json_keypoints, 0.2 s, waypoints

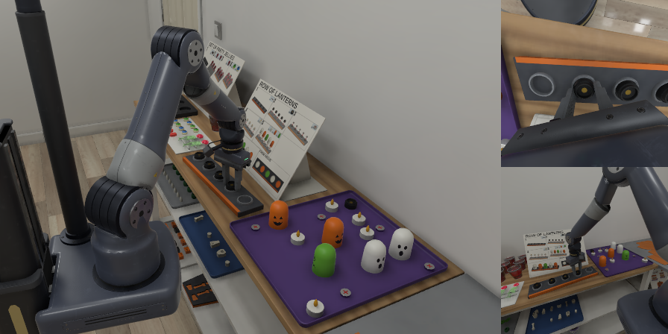R 389 324 40, 0 -1 -100, -58 82 -1, 37. Base. Camera 108 -792 738, 26 84 -48, 96 -28 2
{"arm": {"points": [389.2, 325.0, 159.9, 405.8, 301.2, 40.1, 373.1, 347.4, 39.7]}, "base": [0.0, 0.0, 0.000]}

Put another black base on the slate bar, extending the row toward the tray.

{"arm": {"points": [388.7, 324.6, 159.6, 408.8, 296.9, 39.7, 369.8, 352.0, 39.5]}, "base": [0.0, -0.1, 0.000]}
